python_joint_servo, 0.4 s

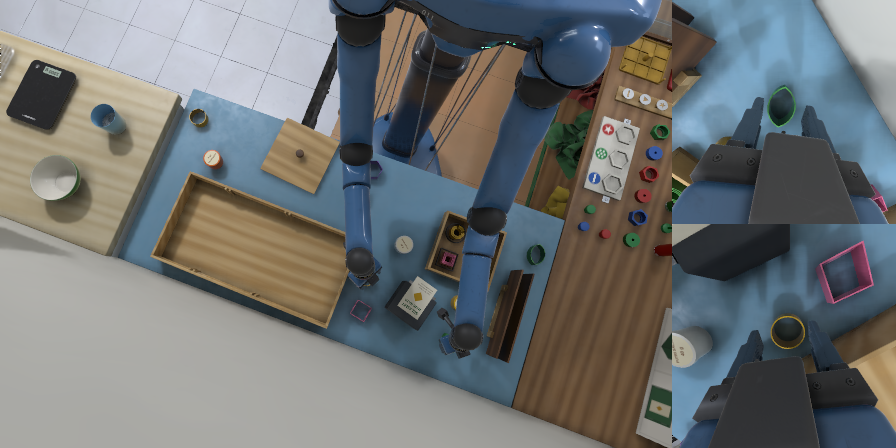R joints -22 30 72 10 -90 -41, 598 32 57, 11 24 -97, 90 -44 -1, 63. L joints 10 42 50 -8 -79 30, 704 352 57, 20 17 -97, 64 -77 0, 54. Torso joints 731. Base. Camera 655 -63 1371, -14 -5 -99, -35 94 0
right.servo_j([-0.377, 0.517, 1.248, 0.180, -1.572, -0.717])
right.gripper.move(0.063)
left.servo_j([0.170, 0.727, 0.879, -0.133, -1.378, 0.529])
left.gripper.move(0.054)
torso.move(0.731)
base.move(0.000, 0.000, 0.000)

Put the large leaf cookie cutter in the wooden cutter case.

right.servo_j([-0.372, 0.517, 1.246, 0.173, -1.566, -0.717])
left.servo_j([0.170, 0.724, 0.883, -0.132, -1.377, 0.527])
